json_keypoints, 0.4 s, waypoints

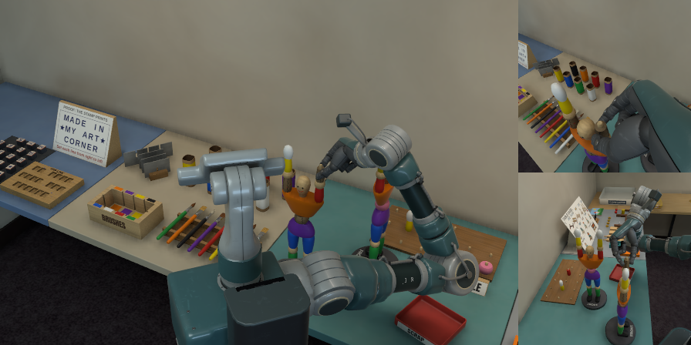R 369 -295 363, 29 57 -77, 89 -46 0, 6, tips 15 31 124, 16 60 125, 7 44 69, -10 40 61, -21 39 55. Base. Camera -730 219 1187, 78 -26 -57, -32 -95 -1
{"arm": {"points": [333.4, -362.9, 455.6, 357.2, -288.7, 363.4, 380.0, -300.7, 363.3], "thumb": [15.4, 31.2, 124.2], "index": [15.5, 60.0, 125.4], "middle": [6.8, 44.0, 68.6], "ring": [-9.7, 39.8, 60.7], "little": [-20.8, 39.4, 54.7]}, "base": [0.0, 0.0, 0.000]}

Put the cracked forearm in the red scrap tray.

{"arm": {"points": [334.0, -363.3, 464.1, 360.1, -290.5, 371.8, 377.8, -299.7, 371.7], "thumb": [15.5, 40.2, 122.2], "index": [16.7, 52.7, 123.3], "middle": [6.8, 44.1, 64.7], "ring": [-9.7, 40.8, 57.7], "little": [-21.1, 40.6, 52.0]}, "base": [-0.1, -0.1, 0.000]}
